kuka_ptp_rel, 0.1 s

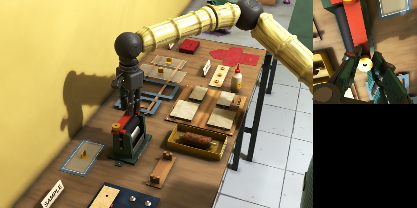R joints 117 28 73 88 114 87 -6, 799 -56 139, 0 1 -100, 88 -48 0, 23. Torso joints 440. Camera 311 946 931, 30 -76 -58, -93 -37 0

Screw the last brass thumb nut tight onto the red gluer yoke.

PTP_REL {A1 1.02, A2 -0.34, A3 -1.54, A4 0.02, A5 0.99, A6 -0.90, A7 11.11}
GRIP(13.7)
